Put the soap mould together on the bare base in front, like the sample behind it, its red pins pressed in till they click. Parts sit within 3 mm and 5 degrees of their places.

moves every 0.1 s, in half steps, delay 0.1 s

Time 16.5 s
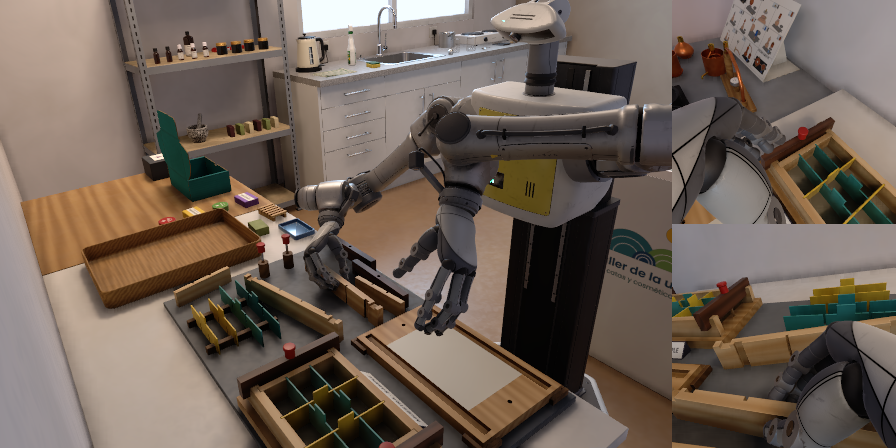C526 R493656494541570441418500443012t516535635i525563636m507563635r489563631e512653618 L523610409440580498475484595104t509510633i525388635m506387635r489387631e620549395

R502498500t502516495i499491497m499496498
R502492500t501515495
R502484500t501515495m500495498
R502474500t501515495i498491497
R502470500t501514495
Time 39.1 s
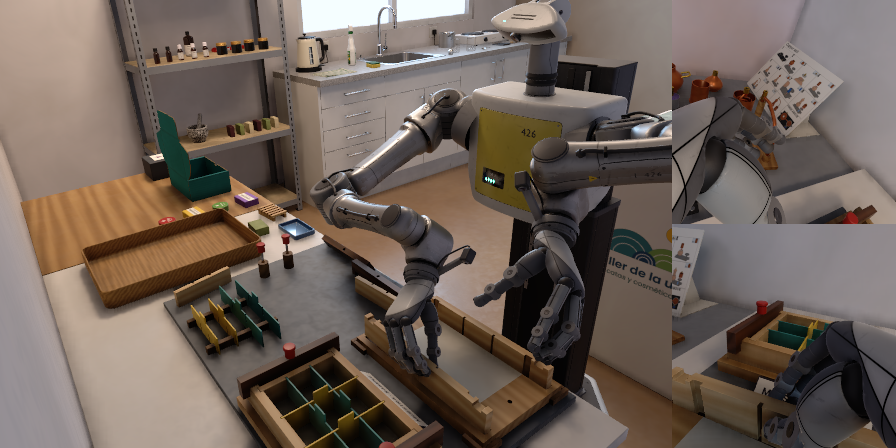C526 R531652416521583449425481437010t516534634i525562635m507559636r489557631e494621533 L554609389424557469462500593104t509510633i525388635m506387635r489387631e653553393

R500502504496500498500t498520493r500497499
R500502504t498520493
R500504504t498520493
R500504504498500500500t498520493
R500504504t498520493r500496498
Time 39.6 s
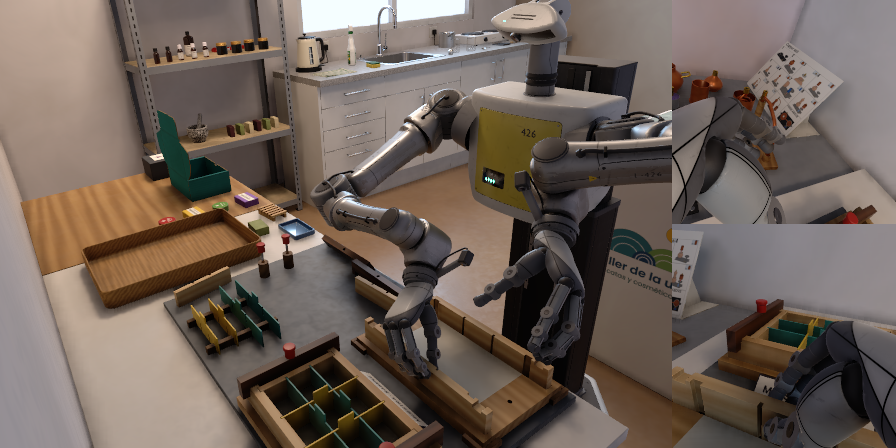C526 R531653416523582447424481437010t516534634i525562635m507559636r489557631e494623535 L554609389424557469462500593104t509510633i525388635m506387635r489387631e653553393

Rt498520493
Rt498520493
Rt497520493r500497499
Rt497520493
Rt498510497i500496499m500497498r500498499
Rt500499500i500499500m500499500r500499500
Ri500501500m500501500r500501500
R502500502
Rt500500499i500501500m500501500r500501500
Rt500499500i500501500m500501500r500502500
Rt499496500i500505500m500506500r500505500
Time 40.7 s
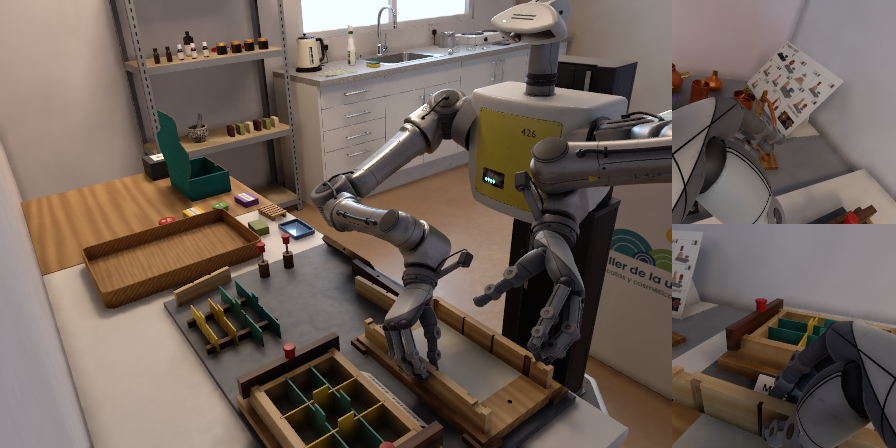C526 R531654416523582447424480438015t516532634i525564635m507561636r489558632e494623535 L554609389424557469462500593104t509510633i525388635m506387635r489387631e653553393

Rt499494500i500508500m500511500r500511500
Rt499496500m500510500r500512500
Rt500499500r500509500
Rt500502500r500505500
hold
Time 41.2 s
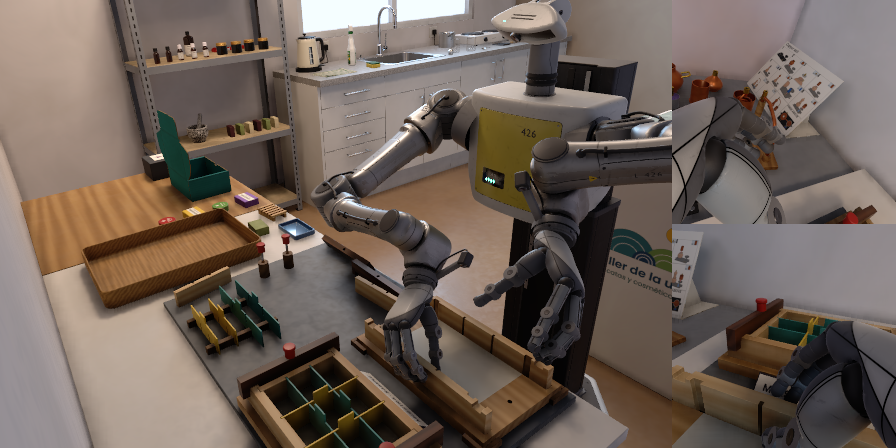C526 R531654416523582447424480438029t515527634i525572635m507572636r489572631e494623535 L554609389424557469462500593104t509510633i525388635m506387635r489387631e653553393

R500482502 L497498514500504498500t500497501i500503501m500504500r500504500
R502454502 L489498531501510494500t501493501i500507501m500507500r500507500
R499424506500502500500t500499500i500501500m500501499r500501500e489466491 L478496552503520492500t501491500i500510500m500510500r500509500
R495402512498504500500e485456490 L470496571503526488500t502490500i500510499m500510500r500510500e470484499
R484394522498508498500m500501500e480450500 L465496583503530486500t502491499i500509499m500510500r500510500
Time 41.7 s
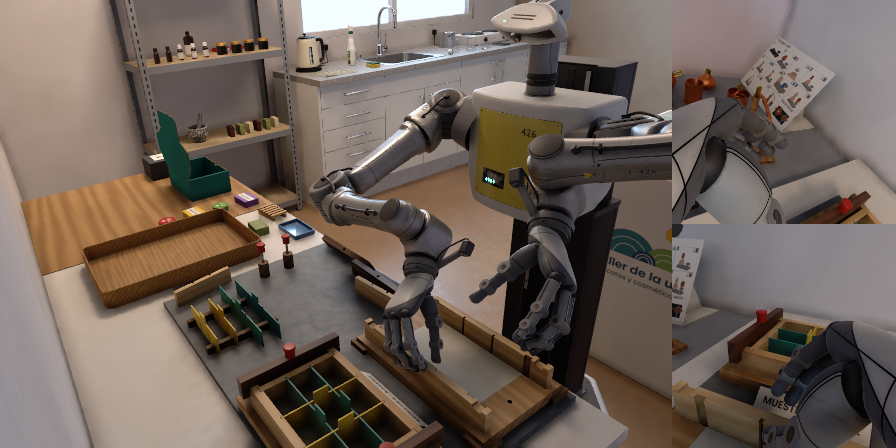C526 R531643417522582447424481438028t515528634i525573635m507573635r489574631e492617533 L551609397424561477471500596088t510501634i525398636m506396635r489395631e649551393

R470398537498512496500e477450510 L463496587504530484500t502490500i500509500m500510500r500511500
R458410552499518494500 L463496587504532484500t502490500i500510500m500511500r500511500
R449420563497522494500 L463496587501532486500t502490500i500510500m500511500r500511500
R444432570495524493500 L463496585500532486500t502490500i500510500m500511500r500510500
R440444576495526493500 L463494585500532486500t502490500i500510500m500511500r500510500
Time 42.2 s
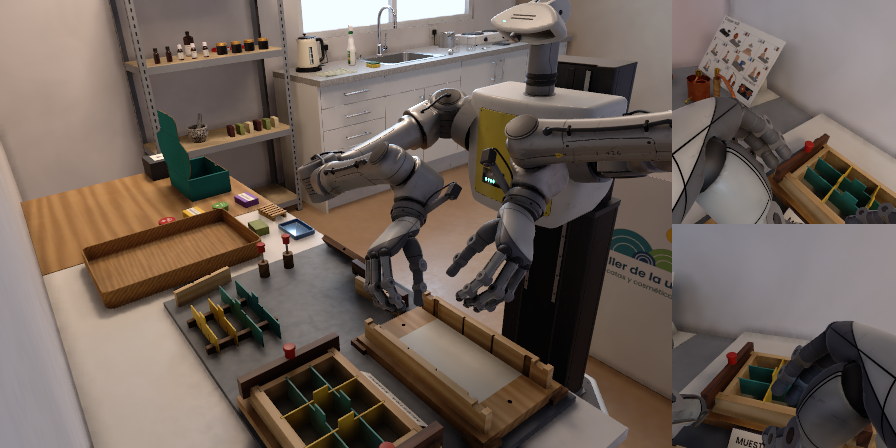C526 R521620428518579442415482450030t515528634i525573635m507574635r489574632e485606541 L541609419429571498497500600056t513486634i525413635m506413635r489413631e636548394

R435456580497528494500e474488558 L461496584500532486500t501491500i500511500m500511500r500511500e436484511
R431464583495530493500e477494562 L461498586500530486500t501491500i500511500m500510500r500511500e432482513
R429472585495532493500e479498568 L461502586498530486500t501491500i500510500m500505500r500505500e428486516
R428480587495532493500e480500570 L463506587498532486500t501492500i500504500m500505500r500505500e428492516
R428486587495532493500e484502575 L463510585496532485500t500498500i500503500m500504500e425494520
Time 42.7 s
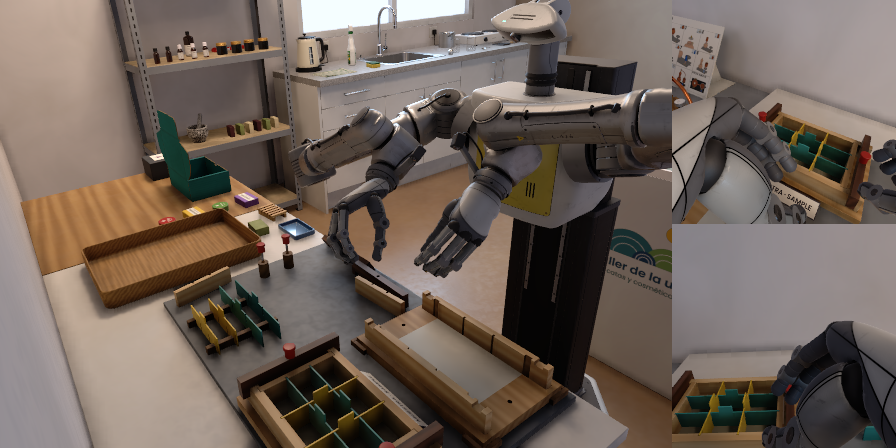C526 R503610448506576435404486474030t515528634i525573635m507574635r489574632e479604557 L531609441441580515524500597027t515471634i525430635m506428635r489427631e618543398

R428494587492532495500e488506577 L463514585496532485500t500498500m500503500r500503500
R428500587492532495500e492510578 L463520587495530487500t500497499i500503499m500501499
R428502587492532495500 L463526587493530487500t501484495i499510497m500504498
R428502587492532495500 L463532585493530487500t500499500i500499500m501500500
R428502587492532497500 L463538581493530489500t500496500i500501500m500501500
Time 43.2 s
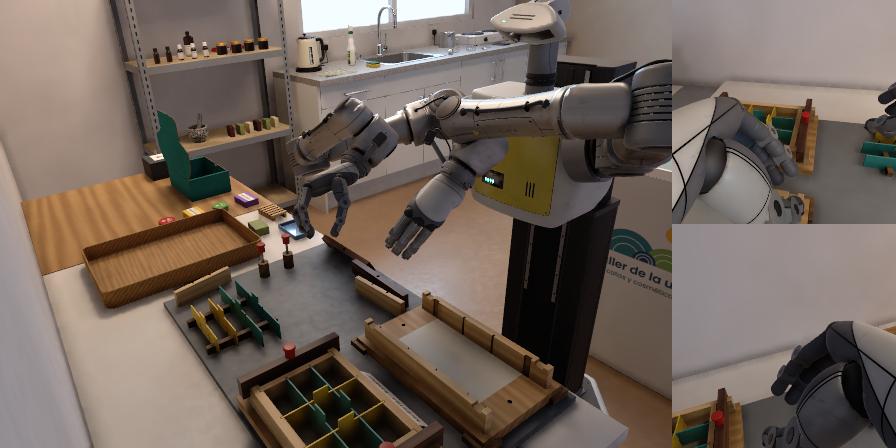C526 R484609469491571430400490502030t515528634i525573635m507574635r489574632e476605578 L522615463458587524550500587010t517461632i524437634m506433634r489431631e596544406

R431500585492532497500 L467544579493528491500t500489497i499506498m500504499
R431500583492532497500e506506575 L470550575493528491500t499503501i500498501m500499501
R433500583492532497500e511508570 L470556569493526491500t498508502i501495502
R433500583490532499500 L473566562493522493500t498511503i501493502
R431500583490532501500 L478574554494518495500
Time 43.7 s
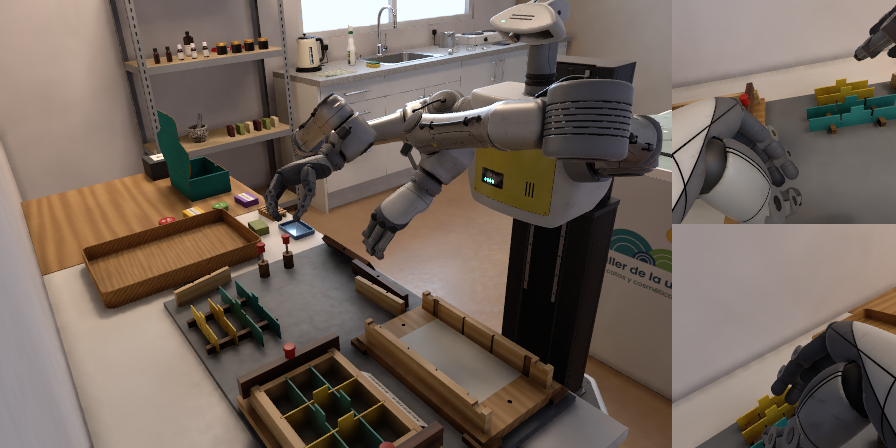C526 R463609493472565429406495533030t515528634i525573635m507574635r489574632e478606598 L513630484473593526570500571018t516466634i525432635m507432635r489431631e576551416

R431500583492534501500 L483582544496516496500e444554536
R433500581492534499500 L489578531496512498500
R433498581492532501500 L494570515
R435498578492530501500 L499548506500502500500
R440498574492530501500e515478552 L502522502
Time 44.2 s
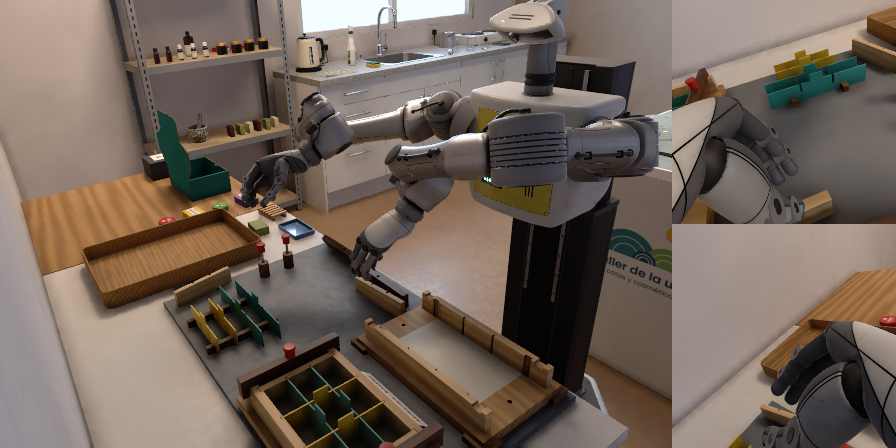C526 R446609512454560434417498556030t515528634i525573635m507574635r489574632e482604614 L509648491478594526576500565020t516467634i525431635m507432636r489431631e566563422

R456498556494522501500e510474535
R479496528498512502500e504486519 L504498498
Re498498498
hold
hold
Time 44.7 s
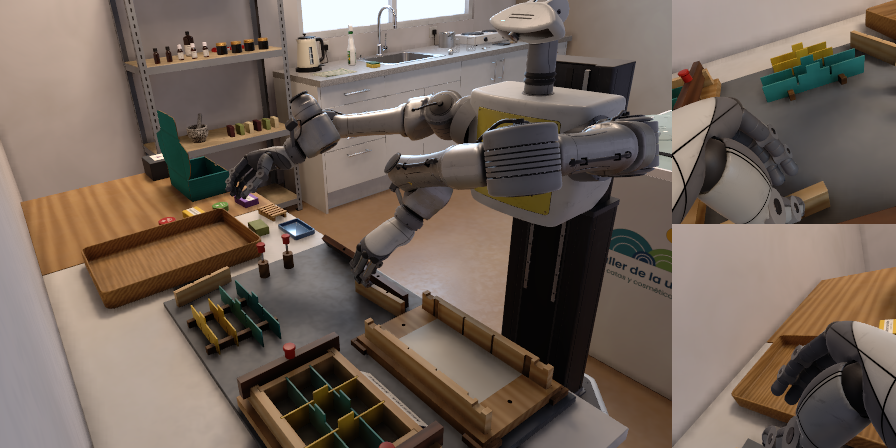C526 R438609522446558439425500566030t515528634i525573635m507574635r489574632e484600619 L510650491478594526576500564020t516467634i525431635m507432636r489431631e566564422

hold
hold
hold
R504498498
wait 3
L502518500500502500500
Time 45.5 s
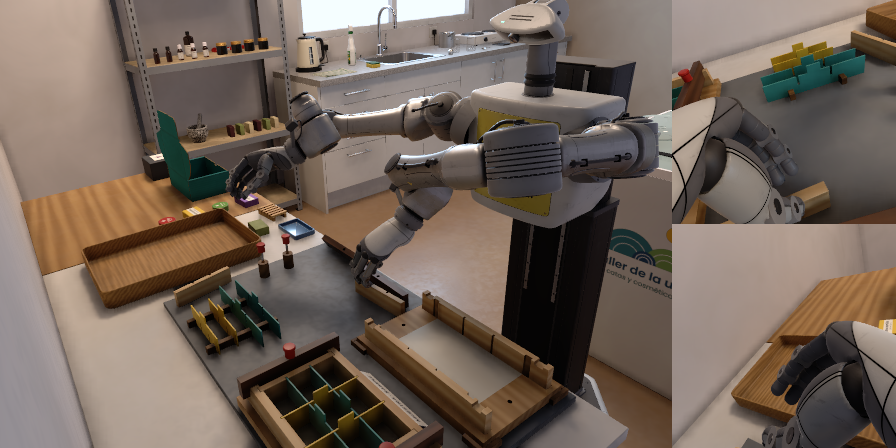C526 R438609522446558439425500566030t515528634i525573635m507574635r489574632e484600619 L510650491478594526576500564020t516467634i525431635m507432636r489431631e566563422

L504536500
L504540498
L502528498
R504496498 L502516500
hold
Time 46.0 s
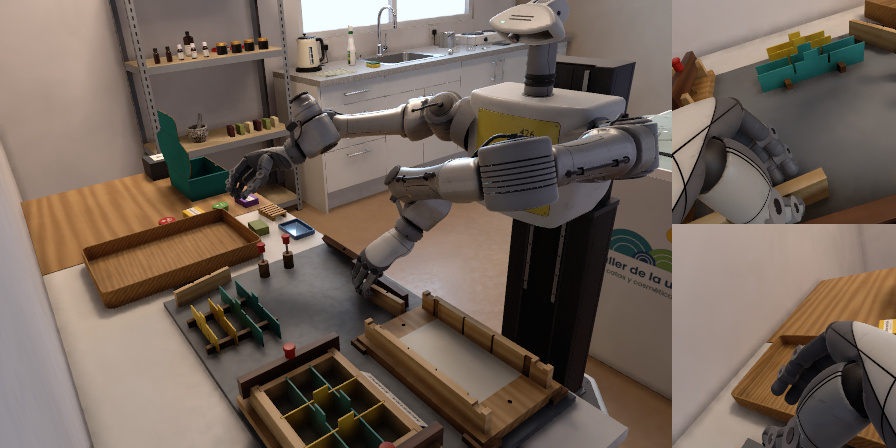C526 R438609522446558439425500566030t515528634i525573635m507574635r489574632e484600619 L510657491479594527577500564020t516467634i525431635m507432636r489431631e564569422

hold
Lt500498500i500502500m500502500r500502500
Lt501495500i500505500m500506500r500505500
Li500505500r500505500
Lt501496500i500505500m500506500r500505500
Lt501496500i500505500m500506500r500505500
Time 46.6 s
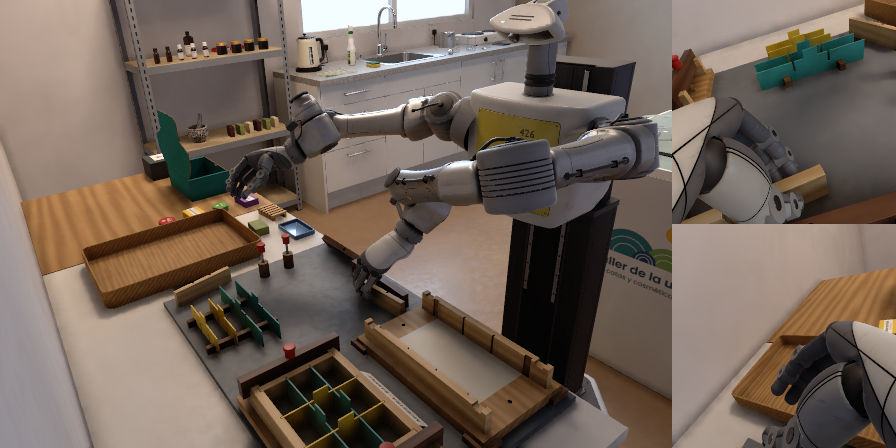C526 R438609521446558439425500566030t515528634i525573635m507574635r489574632e484600619 L510658491478594526577500564011t516463634i525436635m507437636r489436631e564570422

Lt500501500i500506500m500501499r500505500
Lt500497499i500501499m500502499r500506500
Lt501491497i499502498m499502498
Lt502485496i499503498m499504499r500502499
Lt502486496i499505498r500503499
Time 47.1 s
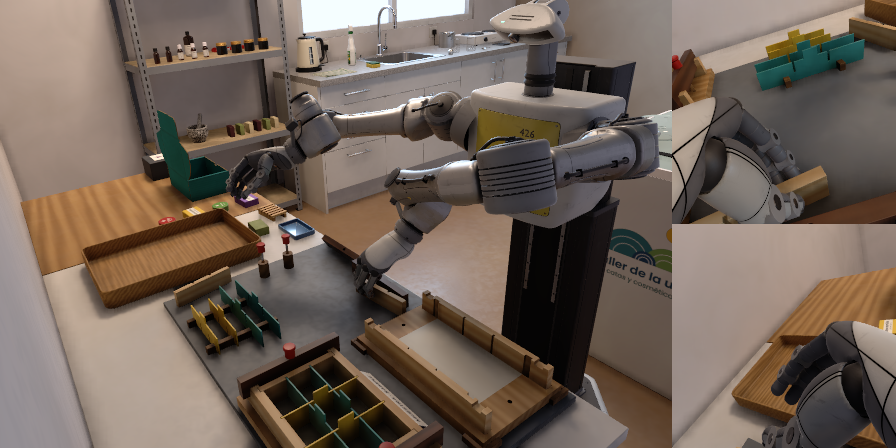C526 R438609521446558439425500566030t515528634i525573635m507574635r489574632e484600619 L510657491479594526577500564009t516464634i525438635m506439635r489441632e564570422

Lt501488496i499506498
L504492500t501489496m500504498r500502499
L502484498t501489497r500503499
L502474498t501488497
L502470500t501488496r500502499
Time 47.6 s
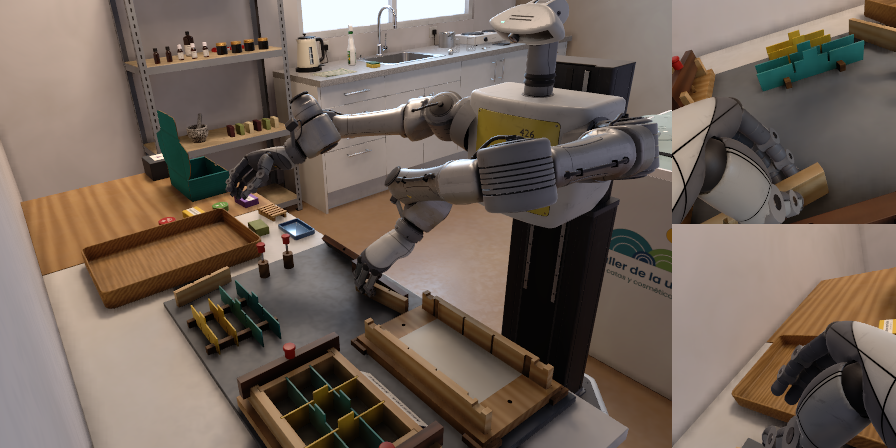C526 R438609521446558439425500566030t515528634i525573635m507574635r489574632e484600619 L510656491479594526577500564008t516463634i525438635m506440635r489442632e565568422

L502478500t501488496r500502499
Lt501488496
Lt501488496
Lt501488496
Lt500488496
Lt500489496
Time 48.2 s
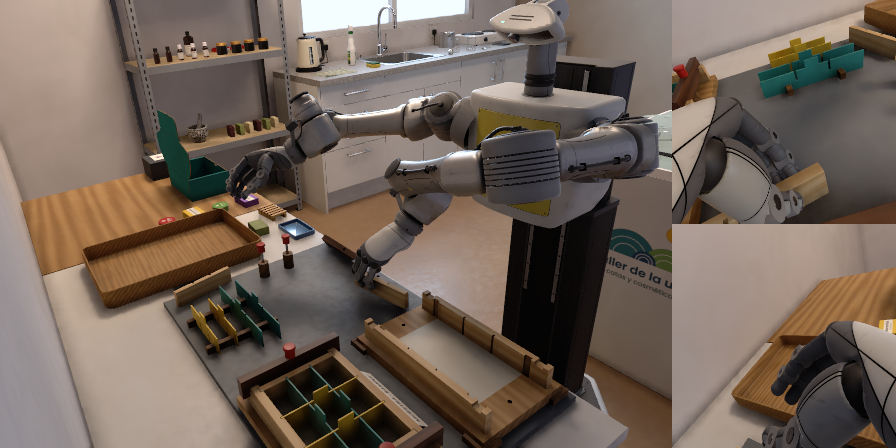C526 R438609521446558439425500566030t515528634i525573635m507574635r489574632e483600619 L510652491478594526577500564008t516463634i525438635m506440635r489442632e565566422

Lt500489496
L504498498t500488497
Lt500488497
Lt500488497
Lt500488496
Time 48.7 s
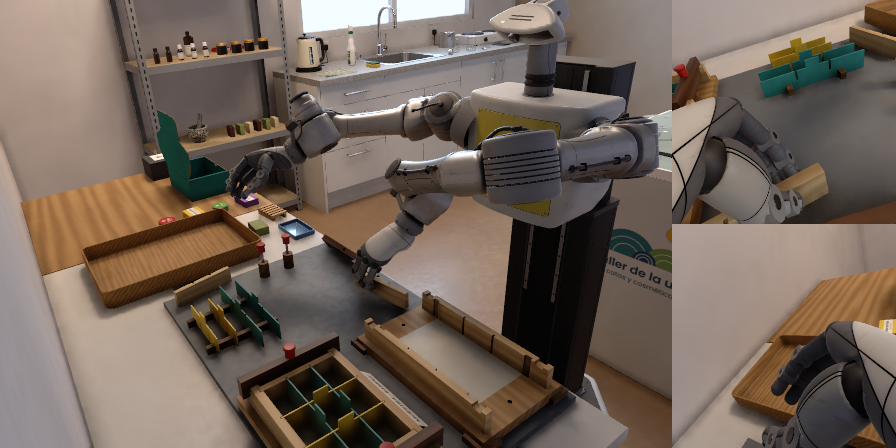C526 R438609521446558439425500566030t515528634i525573635m507574635r489574632e483600619 L510652491478594526577500564008t516463634i525438635m506440635r489442632e565566422

Lt500488496
L502484498t500488496
L502460498t500489496r500503499
L507434493500498500500t500489497
L514416481498492500500t500489497e527436493
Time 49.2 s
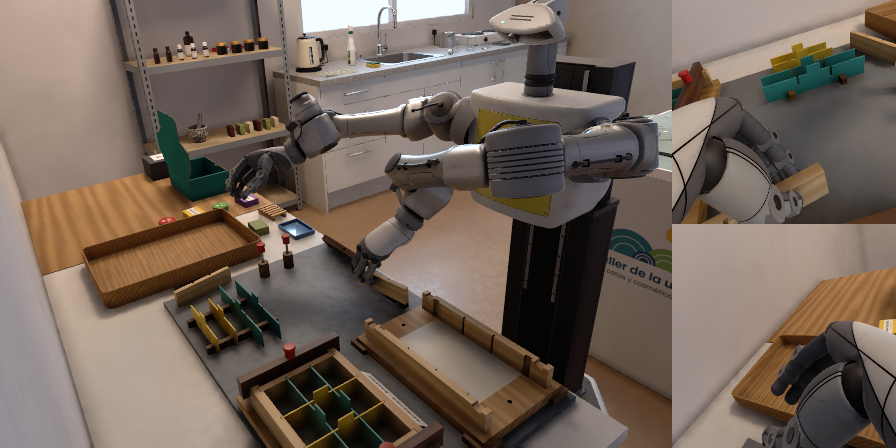C526 R438609521446558439425500566030t515528634i525573635m507574635r489574632e483600619 L510646490478594526577500564008t516463634i525438635m506440635r489442632e567561421

L522422462498482500500t500488497e536440484
L533448439498470500500t500488496e539460476
L543478422498464500500t500488496e539482470
L545492416498462500500t500489497e537490470
L545498418498462498500t499489497
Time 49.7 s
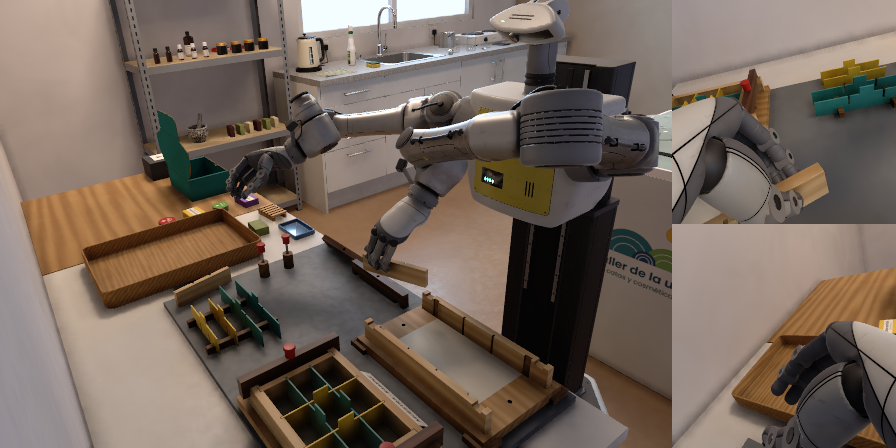C526 R438609521446558439425500566030t515528634i525573635m507574635r489574632e484600619 L518634475472594519559501581008t516463634i525438635m506440635r489442632e577551415

L545500418498460498500t499489497
L545500418496460498500t499488496i499505498
L545500416496460498500t499488496
L543500418498460498500t499488497
L543500418498460498500t499489497
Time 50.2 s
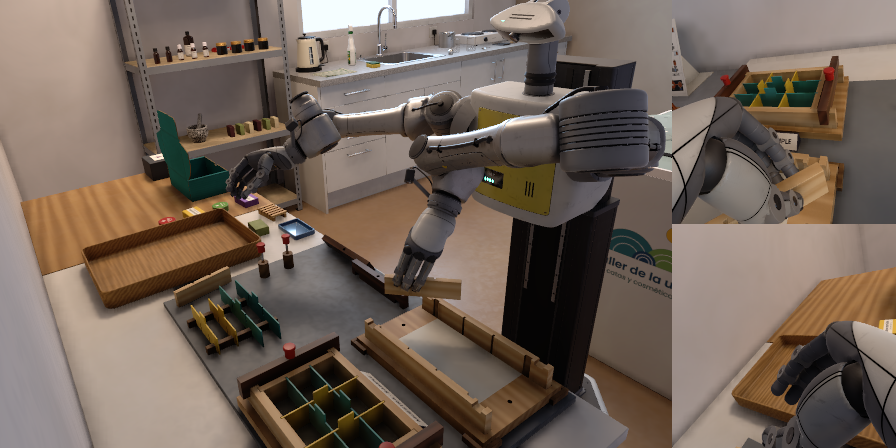C526 R438609522446558439425500566030t515528634i525573635m507574635r489574632e484600619 L528634454469595508528501596008t516463634i524438635m506440635r489442632e588551407

L545500416496460498500t499488497
L545500416496460498500t499488496e543500476
L543500418498460498500t499488496e545500477
L543500418498460498500t499489496e545502479
L543500418498460498500t499489497
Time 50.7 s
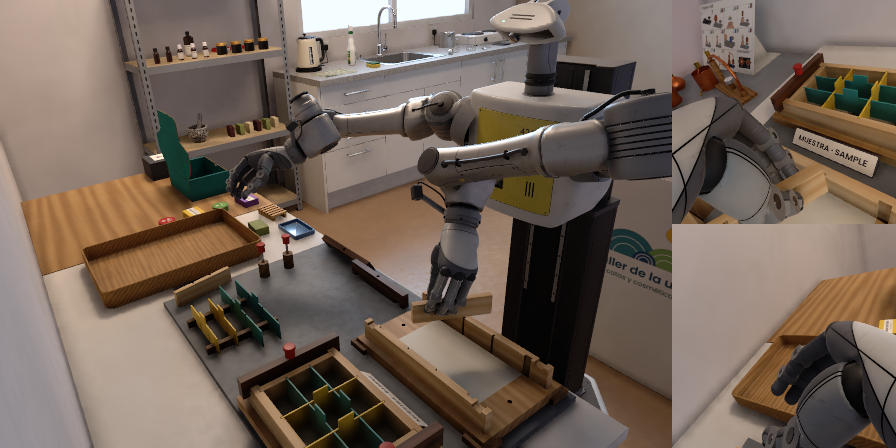C526 R438609522446558439425500566030t515528634i525573635m507574635r489574632e484600619 L539634432470595496493502600008t516463634i524438635m506440635r489442632e600551401

L543500418498460498500t499489497
L543500416498460498500t499488497i500505499
L541498418498462498500t498488497
L541498422498464498500t498488496r500503498
L538502428498466498500t498489496
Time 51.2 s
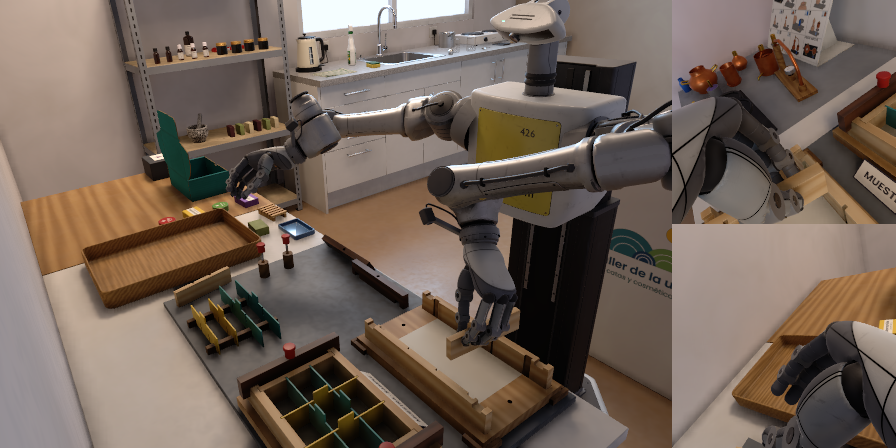C526 R438609521446558439425500566030t515528634i525573635m507574635r489574632e484600619 L549634411475596486460503592008t516463635i525438636m506440635r489442632e613553395

L528512445498474498500t498489496
L515524473498486498500t498489496r500502499
L505524494t498488496r500501499
L502514502t498488496
Lt498488497m500503499
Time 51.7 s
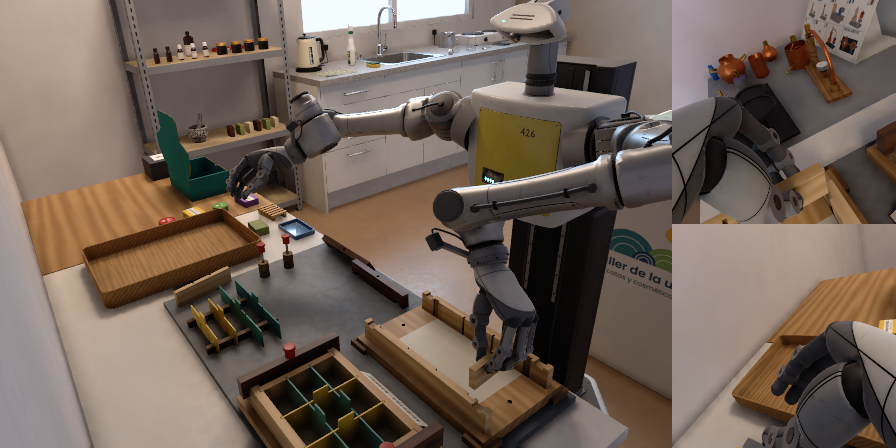C526 R438609521446558439425500566030t515528634i525573635m507574635r489574632e484600619 L553639403478596482449505586008t516463634i525438636m506440635r488442631e615556394

Lt498488497
Lt498488496
Lt498489496
Lt498489496
L500498502t498489497r500501499
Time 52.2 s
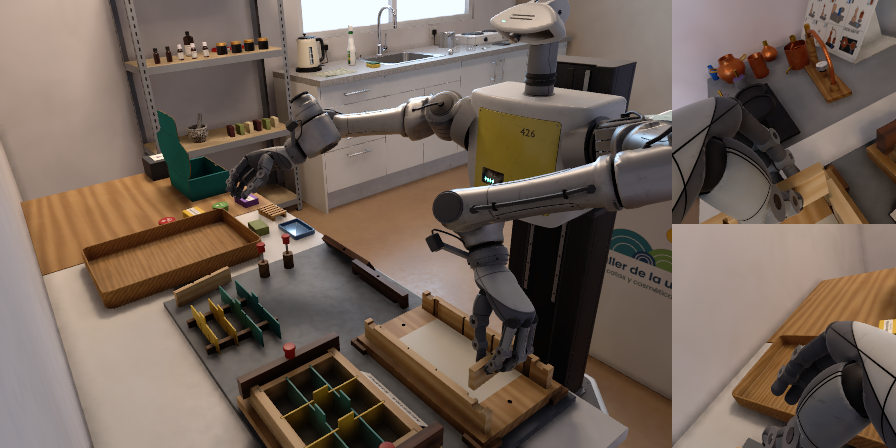C526 R438609521446558439425500566030t515528634i525573635m507574635r489574632e484600619 L553639404478596482449505586008t516463634i525438636m506439636r488441631e615556394

Lt498489497
Lt498489497
Lt497489496m500504498
Lt497489496r500501500
Lt497489496
L502504500t497489497
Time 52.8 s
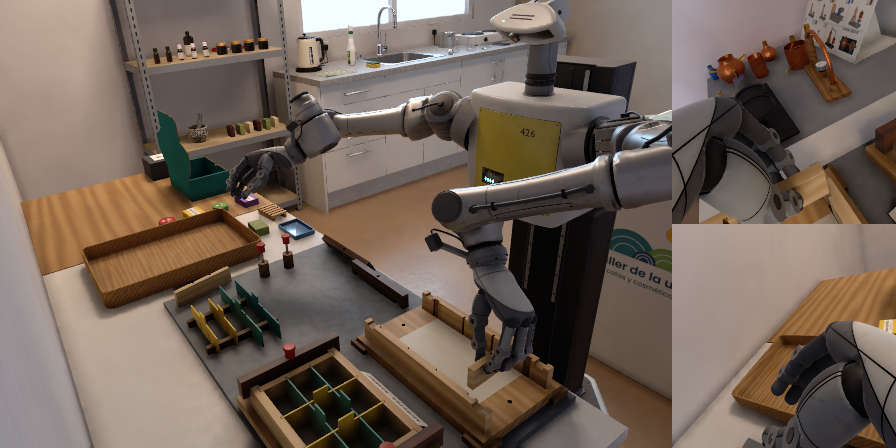C526 R438609521446558439425500566030t515528634i525573635m507574635r489574632e484600619 L553639404478596482450505586008t516463634i525438636m507440636r488441631e615556394

L504510498498502502500t497489497
L506512499t497489497
L506508499t497489497
L504506498500500498500t497489496
L502506500t497489496
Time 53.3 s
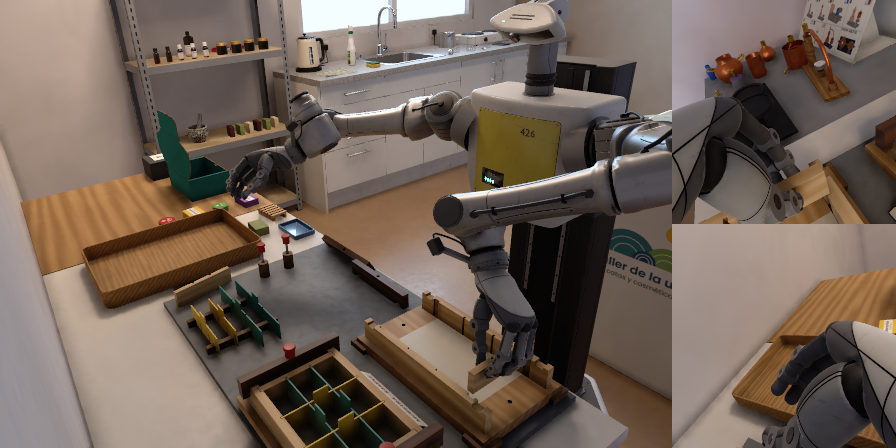C526 R438609521446558439425500566030t515528634i525573635m507574635r489574632e484600619 L553641403477596481450505587008t516463634i525438636m507439636r488441631e614557394

L500506500t497489496
L500504500500500498500t497489497i499506498
L500502498t497489497
L500502498500500502500t497489497
L502502500498500504500t497489497i499505498e496498502
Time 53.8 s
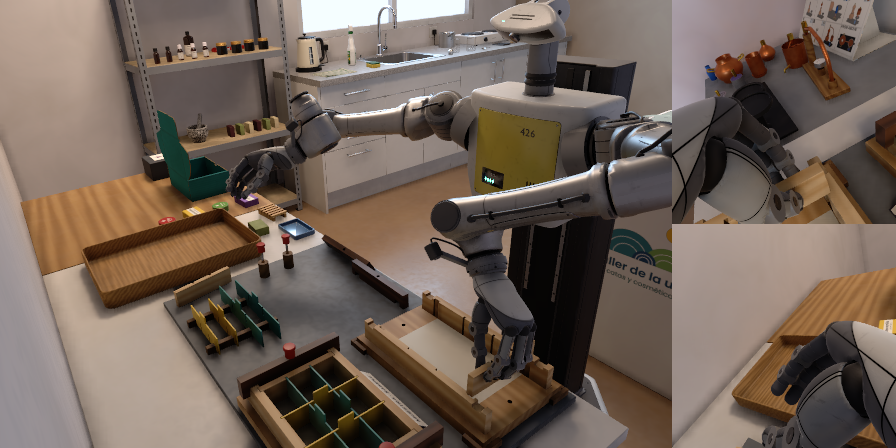C526 R438609521446558439425500566030t515528634i525573635m507574635r489574632e484600619 L553643403479596481450506587008t516463634i525438635m507440636r488441631e613558394

L504504500497500506500t497489496
L504506502497500506500t497489496
L504508502497500506500t497489497
Lt496489497
Lt496489497
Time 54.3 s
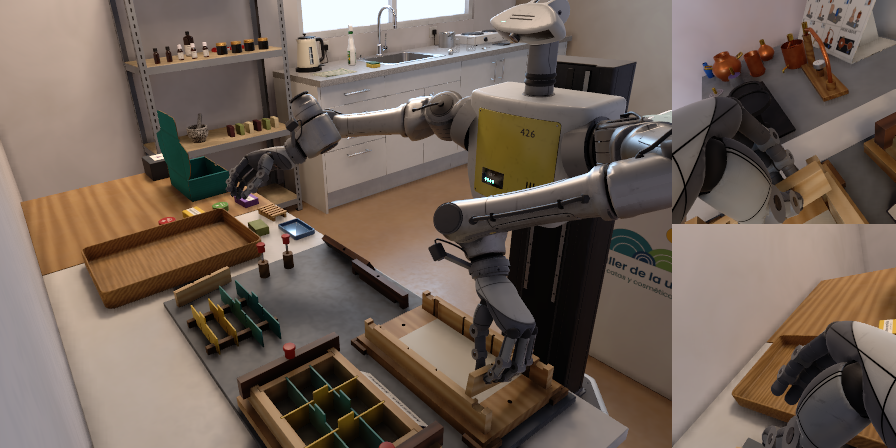C526 R438609521446558439425500566030t515528634i525573635m507574635r489574632e484600619 L553644403474594479450506587008t516463634i525438635m507440636r488441631e613558394

L502498500t496489497
Lt496489497
Lt496489497
Lt496489497
Lt496489496
L504500498t496489496
Lt496489496
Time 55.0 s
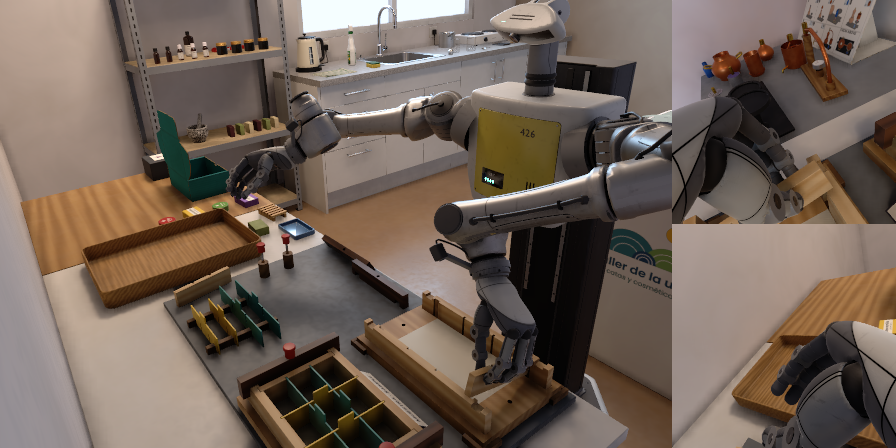C526 R438609521446558439425500566030t515528634i525573635m507574635r489574632e484600619 L553644403474594479450506587008t516463634i525438635m507440636r488441631e613558394

Lt496489497
Lt496489497
Lt496489497
L502496500500500496500t496489497m500504498
L502490500505500490500t496489497
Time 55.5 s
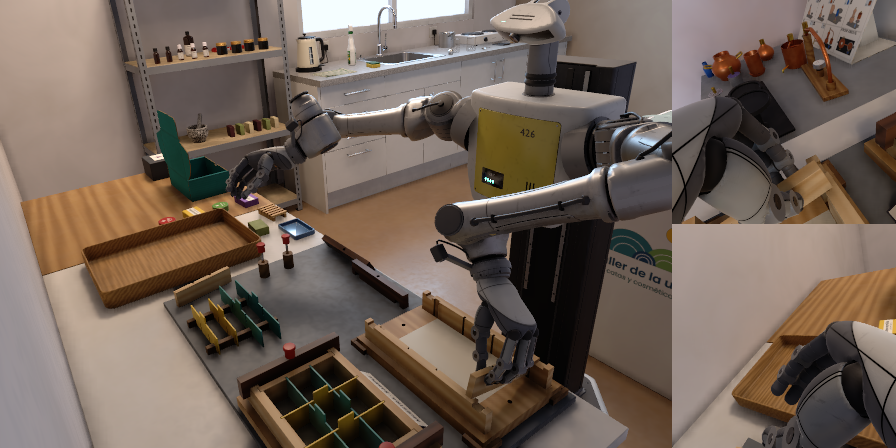C526 R438609521446558439425500566030t515528634i525573635m507574635r489574632e484600619 L553644403475595479450506586008t516463634i525438635m507440635r488441631e613558394

L500486500509500487500t496488496
L500486500509498487500t496488496
L502490500505498490500t496488496
Lt496489496
L502500500500500496500t496489497
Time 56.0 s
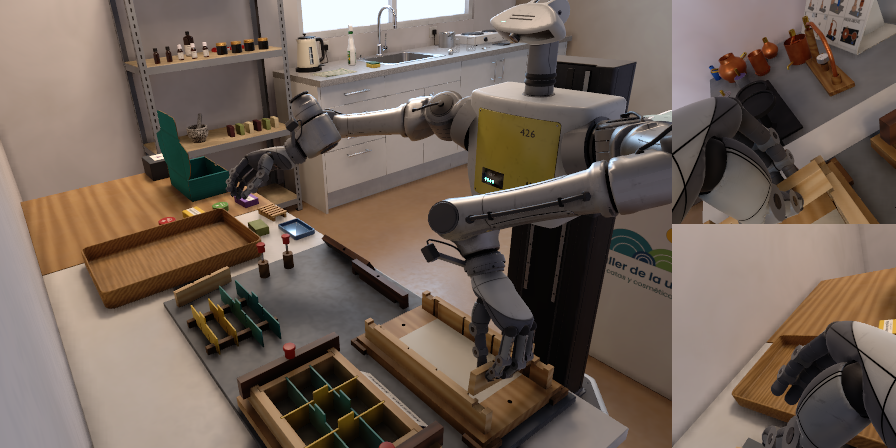C526 R438609521446558439425500566030t515528634i525573635m507574635r489574632e484600619 L554642403484597484450506586008t516463634i525438635m507440635r488441631e613557394

L500504500502500496500t496489497
L500506500504500496500t496489497
L498510498505500494500t496488496
L500508498t496488496
Lt496488496
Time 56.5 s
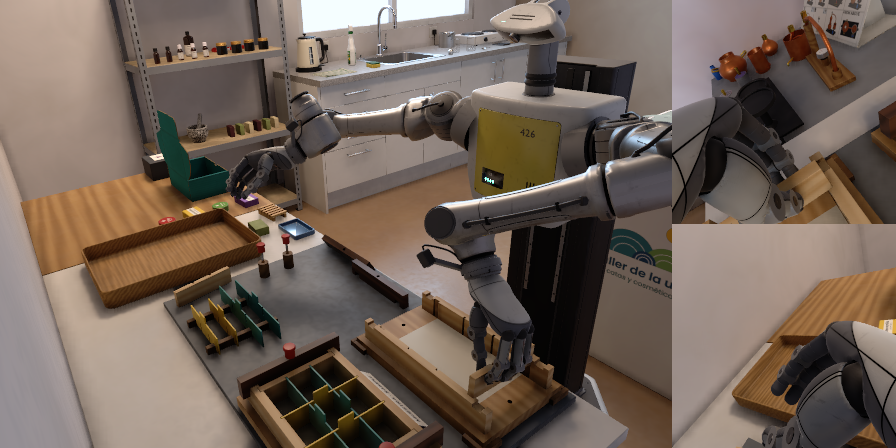C526 R438609521446558439425500566030t515528634i525573635m507574635r489574632e484600619 L553644403488598487450506586008t516463634i525438635m507440635r488441631e612558394

Lt496489496
Lt496489496
Lt496489497
L500506500502502498500t496488497
L500516500505502494500t496488497
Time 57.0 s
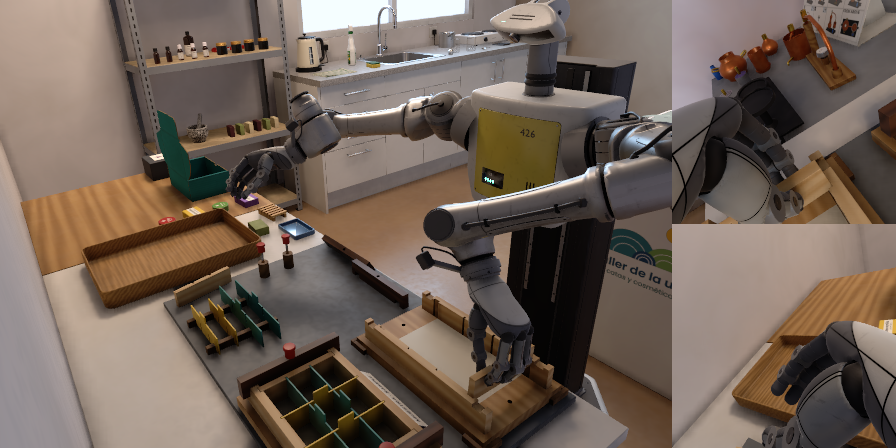C526 R438609521446558439425500566030t515528634i525573635m507574635r489574632e484600619 L553645403489599488451505587008t516463635i525438635m507440635r488441631e612558394

L500526500505500494500t496488496
L500530500t496488496
L502528500t496488496
L504522500t496489496
L502512500t496489496
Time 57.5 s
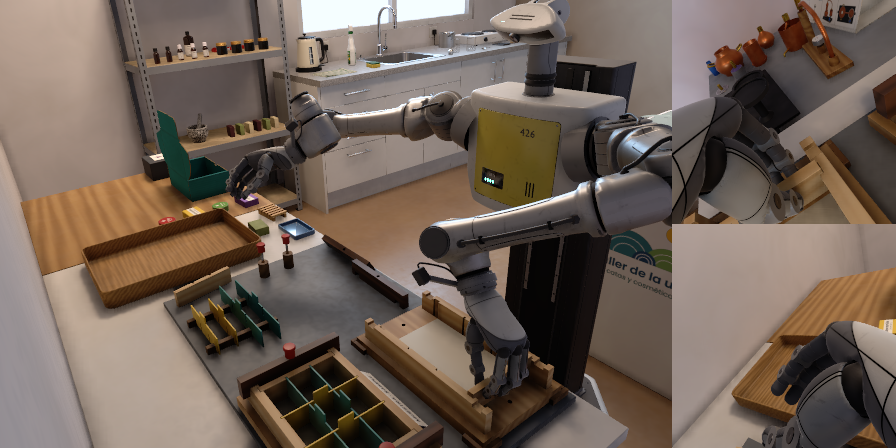C526 R438609521446558439425500566030t515528634i525573635m507574635r489574632e484600619 L553652403491599489450505587008t516463634i525438635m507440635r488441631e609563394

Lt496488496
Lt496488497
Lt496488497r501501500
Lt496488497
R491498491502500498500t500503500i500497500m500497500r500497500 Lt498494498i500502499m500502499r500501500
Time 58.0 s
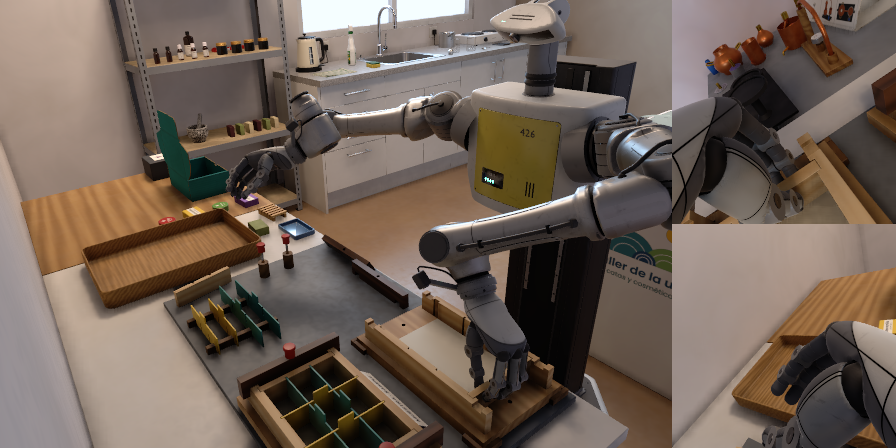C526 R438609521446558439425500566030t515528634i525573635m507574635r489574632e484600619 L553652403491599489450505587008t516463635i525438635m507440635r489441631e609563394

R471498475509502493500t500504500i500498500m500498500 Lt500500499i500501500m500501500r499500500
R446506456513504487500t500501500i500499500r500499500e473482437 L502500500t500501500i500499500m500499500
R428520442518504484500t500502500i500499500m500499500r500499500e469476418 Lr500499500
R420536439520504484500t501509498i499495499m499496499e471472414 Lt500501500i500499500m500499500r500498500
R424552442520504484500t500502500i500499500m500499500e477492413 Li500499500m500498500
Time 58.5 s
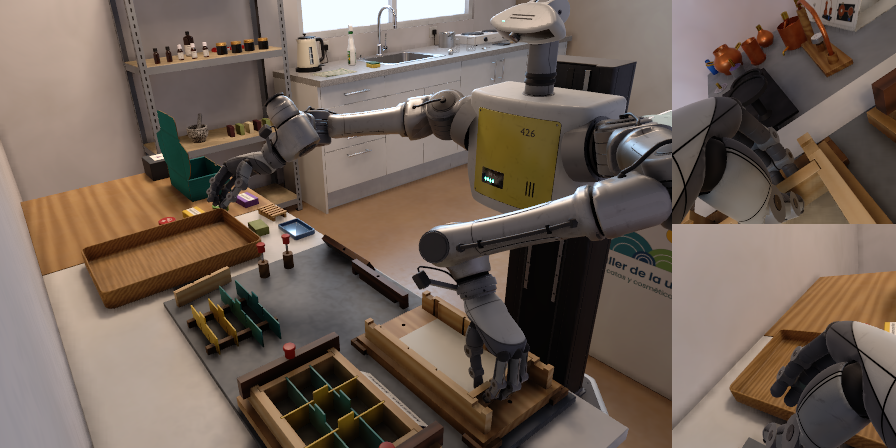C526 R424614510452570448427500568021t516533634i525570635m507570635r489571631e478596603 L553653403491599489450505587011t516465635i525437635m507438636r488440631e609563394

R433566451516504486500t500497500e485510418 Lt499505499i500495500m500495500r500495500
R444582458513504487500t499495501e492532425 Lt499506500i500493500m500491500r500490500
R453594467511502491500e497534437 Lt499504500r500491500
R467602474509502493500e499524452
R478594484e500520462
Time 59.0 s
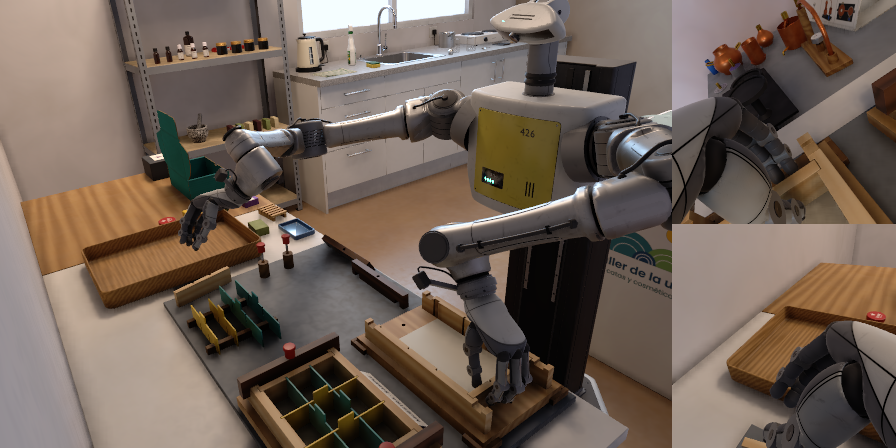C526 R410636500459581458428500570023t515531634i525570635m507570635r489571631e476600587 L553653403491599489450505587025t515470634i525430635m507429636r488429632e609563394

R491578493502500498500e503526476
R498554500 L502482500
R502524502 L502456500
L502426500500500502500t500502500i500497500m500497500r500497500
R502498500 L502404498497502506500
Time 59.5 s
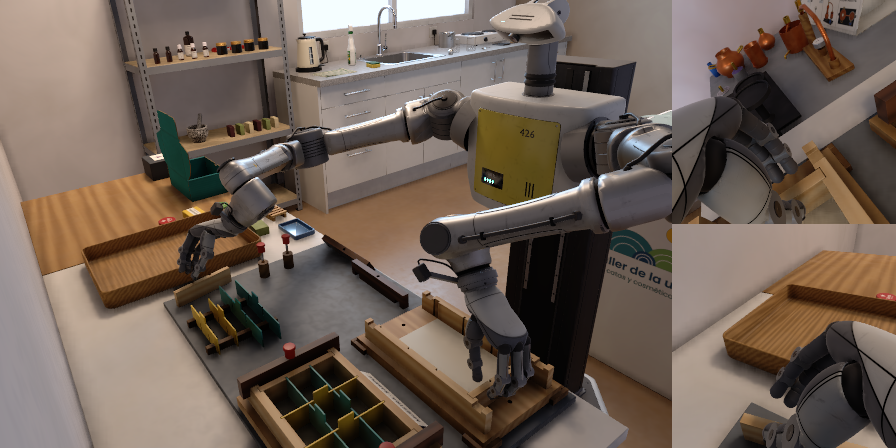C526 R408647499460582459428500570023t515531634i525570635m507570635r489571631e476604584 L553645403490599489450505587026t515471634i525429635m507428636r488428632e612559394

R502498500 L503392494493502513500e542442506
L505392488489504523500e558442506
L506404485487506529500
L508420483484506533500
L508440483484506535500
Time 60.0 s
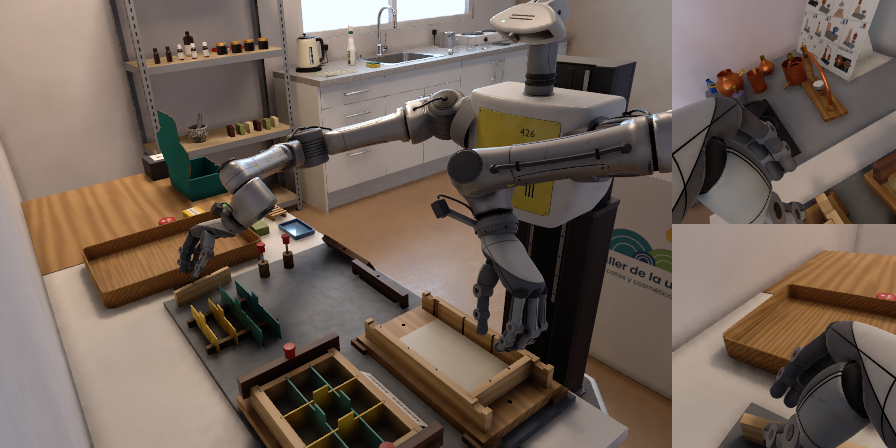C526 R408647499460582459428500570023t515531634i525570635m507570635r489571631e476604584 L553620399470594481453503588030t515472634i525426635m507426636r488426632e627546395

L506454483484506537500
L506464481484506537500
L506472481484506537500
L506480481486506537500
L506488483486506535500
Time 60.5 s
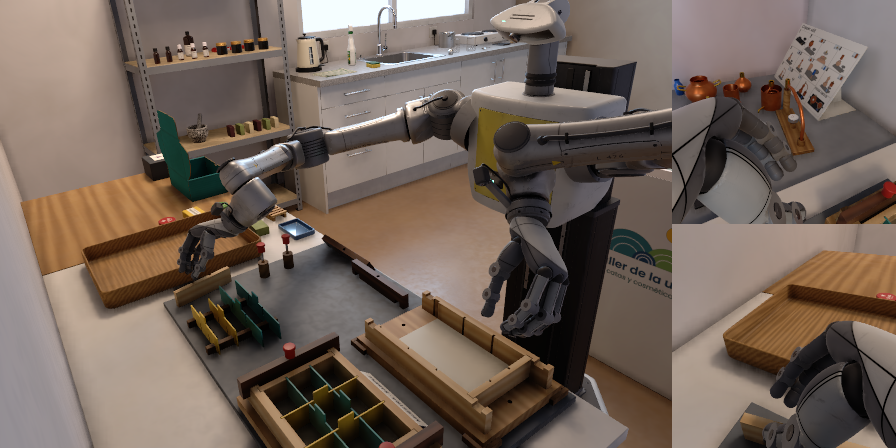C526 R408647499460582459428500570023t515531634i525570635m507570635r489571631e476604584 L553610394441576472458501591030t515472634i525426635m507426636r488426632e643546395

L506494483486506535500
L506498485486506533500
L505500488491506525500
hold
L502498500500500504500
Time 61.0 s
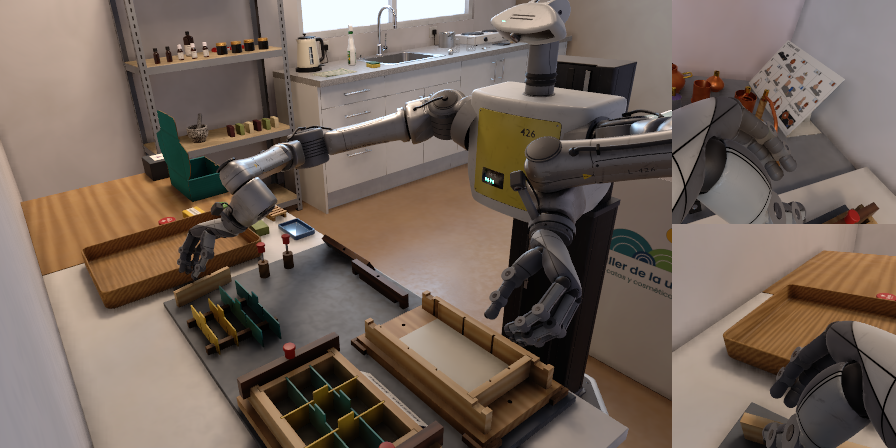C526 R408647499460582459428500570023t515531634i525570635m507570635r489571631e476604584 L553609390424558469462500593030t515472634i525426635m507426636r488426632e651550394

hold
hold
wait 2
R500498504
L502498502
hold
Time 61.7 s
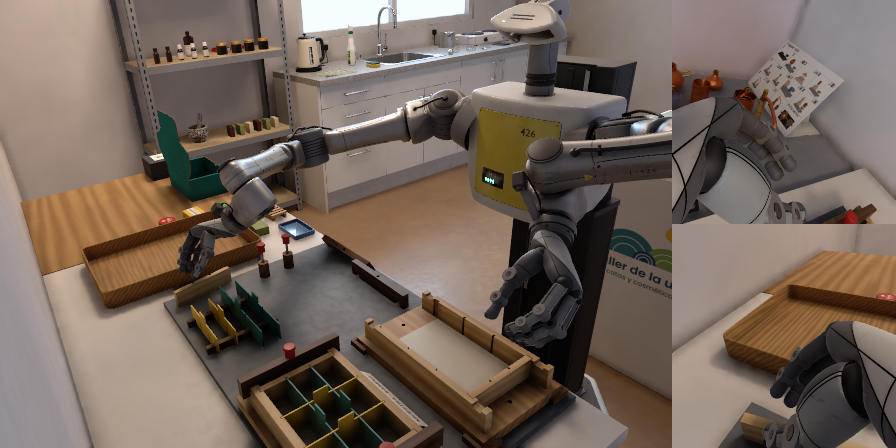C526 R408647499460582459428500570023t515531634i525570635m507570635r489571631e476604584 L553609390424558469462499592030t515472634i525426635m507426636r488426632e651550394

hold
R502502502500502500500 L502498502
R504506504500502498500
R504520504
R502530504
R502538502e503512494
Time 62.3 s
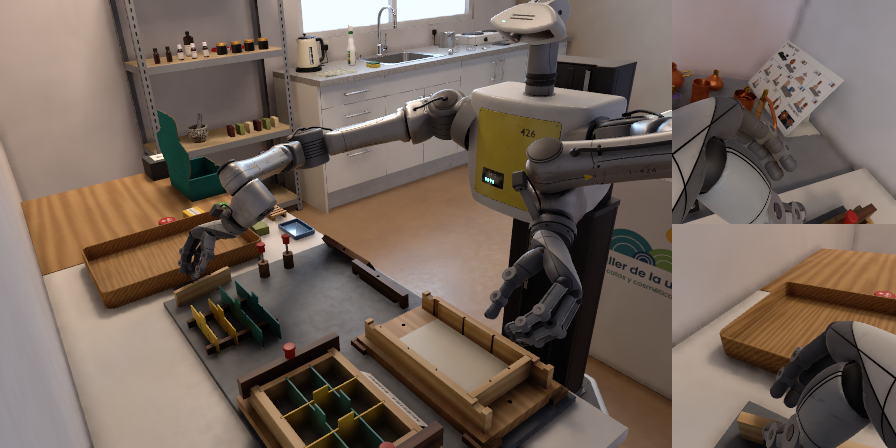C526 R408651500460582459429500570023t515531634i525570635m507570635r489571631e476606584 L553609390424558469462499592030t515472634i525426635m507426636r488426632e651550394

R500536502e499498490
R502528502
R502518502
hold
R502502502
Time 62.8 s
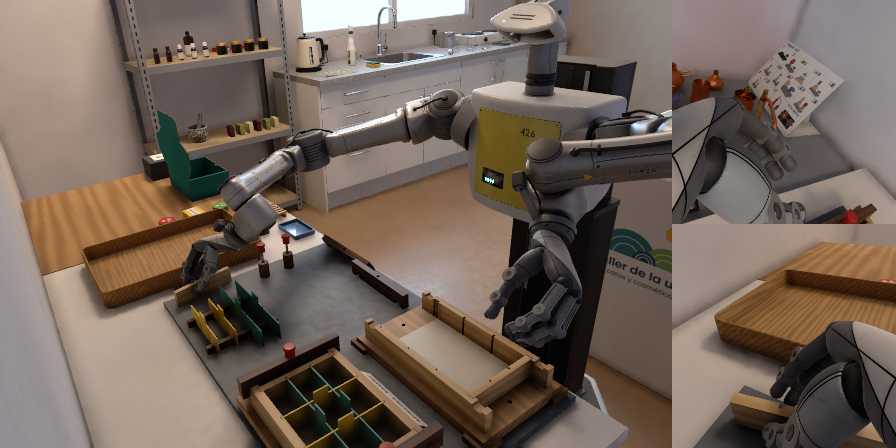C526 R408658500460582459429500571023t515531634i525570635m507570635r489571631e477606583 L553609390424558469462499592030t515472634i525426635m507426636r488426632e651550394

hold
Rt501503500i500497500m500496500r500496500
Rt501505500i500496500m500495500r500495500
Ri500496500m500495500r500494500
Rt501504500i500496500m500495500r500494500
Rt501503500i500496500m500495500r500494500
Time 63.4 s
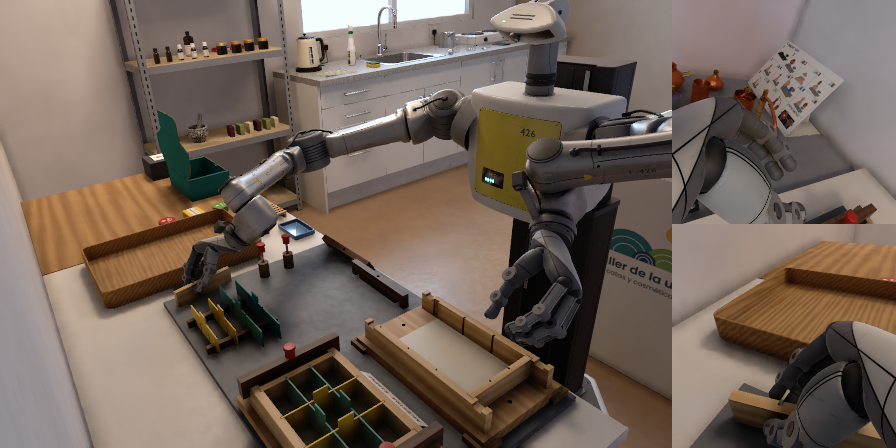C526 R408659500460582459429500570014t516535634i525566635m507565635r489565632e477606584 L553609390424558469462499592030t515472634i525426635m507426636r488426632e651550394

Rt501504500i500495500m500495500r500494500
Rt500499500i500495500m500499500r500499500
Ri500497500
Rt501506498i499499499m500498499r500498499
Rt501512497i499498499m499496499
